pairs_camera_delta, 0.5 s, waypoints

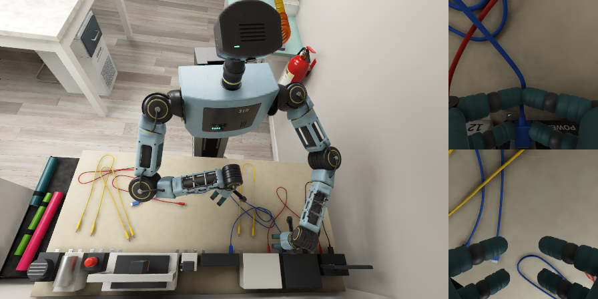R -1 193 902, -13 46 88, -65 63 -43, 26, tips 19 -21 109, 19 21 109, -19 21 109, -19 -21 109. L 258 414 911, -12 46 88, 99 6 11, 0, tips 19 5 108, 19 -6 108, -19 -14 107, -19 13 107. Base. Camera 984, 13 -45 -88

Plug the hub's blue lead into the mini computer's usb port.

R: position x=+0 y=+2 z=+0 rotation rx=+0.4 ry=+0.2 rz=+0.0 grip=-1 thumb thumb_x=+0 thumb_y=+0 thumb_z=+0 index index_x=+0 index_y=+0 index_z=+0 middle middle_x=+0 middle_y=+0 middle_z=+0 ring ring_x=+0 ring_y=-1 ring_z=+0 | L: position x=+0 y=+11 z=-6 rotation rx=-0.6 ry=-0.1 rz=+0.4 thumb thumb_x=+0 thumb_y=-10 thumb_z=-9 index index_x=+0 index_y=+15 index_z=-15 middle middle_x=+0 middle_y=+16 middle_z=-12 ring ring_x=+0 ring_y=-16 ring_z=-12 | base forward=+0 left=+0 turn_left=+0.0
